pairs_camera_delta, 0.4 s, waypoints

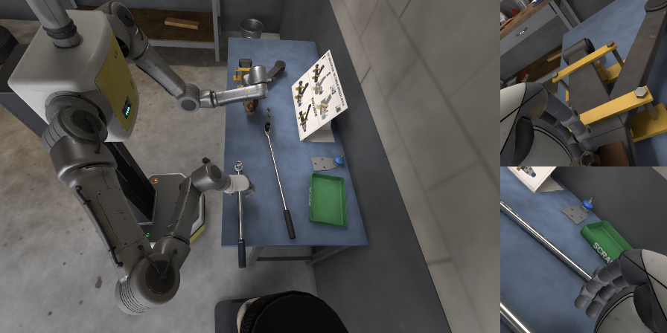R -48 99 956, -7 49 87, 97 -19 18, 43, tips 14 21 134, 25 81 135, 7 80 136, -11 81 131. L 6 -409 1307, -7 50 87, 30 84 -46, 14, tips 16 -36 134, 26 -67 136, 6 -66 135, -12 -47 60. Base. Camera 1025, 7 -50 -87

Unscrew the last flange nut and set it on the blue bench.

R: position x=+0 y=+0 z=+0 rotation rx=-0.1 ry=+0.0 rz=+0.0 grip=+1 thumb thumb_x=+0 thumb_y=-1 thumb_z=+0 middle middle_x=+0 middle_y=+0 middle_z=+0 ring ring_x=+0 ring_y=+0 ring_z=+0 | L: position x=-1 y=-1 z=+0 rotation rx=-3.7 ry=+27.1 rz=+46.5 grip=+10 thumb thumb_x=-1 thumb_y=+4 thumb_z=+0 index index_x=+0 index_y=-5 index_z=+0 middle middle_x=+0 middle_y=-5 middle_z=+0 ring ring_x=+1 ring_y=+3 ring_z=+10 | base forward=+0 left=+0 turn_left=+0.0
